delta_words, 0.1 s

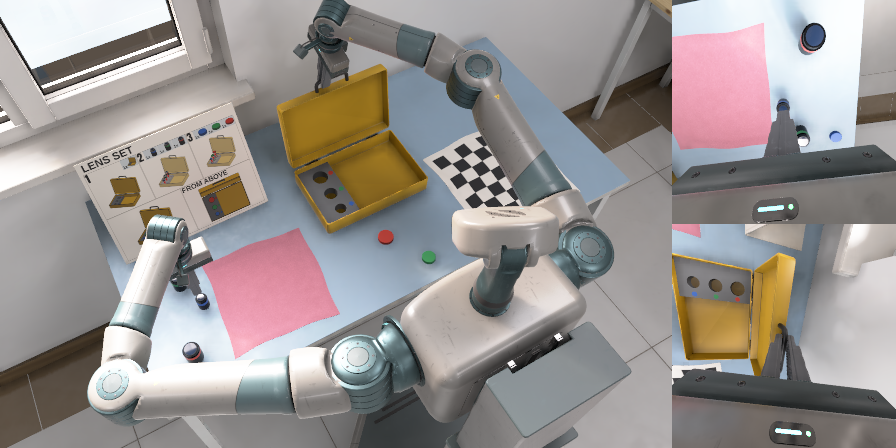R -65 1145 1179, -12 96 24, -45 -27 85, 10. L -383 1342 678, 1 100 0, -88 1 -47, 0. Base. Camera 1432, -2 84 54, 100 3 0

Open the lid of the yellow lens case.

R left 1 up 1 tipaway 0 open 20 L right 1 tipaway 0 open 40 B500500500
